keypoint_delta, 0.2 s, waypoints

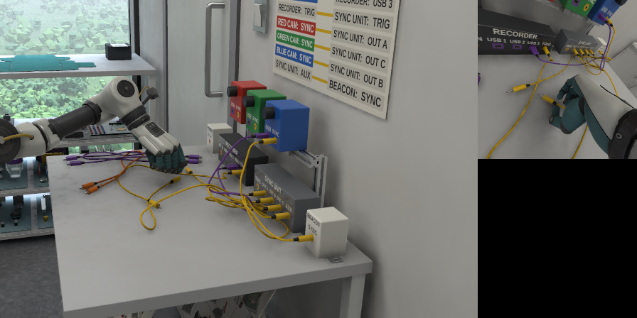R -159 469 1283, 7 99 13, 88 0 -47, 7, tips 18 31 106, 18 63 108, 7 43 74, -10 40 66, -21 39 59. Base. Camera 494, 1 31 95, 100 -3 0

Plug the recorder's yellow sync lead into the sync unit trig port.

R507513493500500498500501498t500500500i500500500m500500500r500500500l500500500 B500500500
